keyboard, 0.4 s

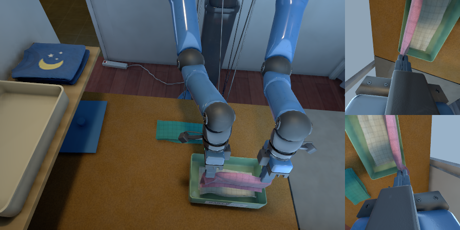R 128 660 226, 2 95 -31, -8 -31 -95, 3. L 301 661 211, 0 96 -27, 8 26 96, 2. Base. Camera 862, 1 83 56, 100 -2 0

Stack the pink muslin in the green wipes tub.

R> f16 s4 i1 x2 L> a1 f16 s4 i1 x2
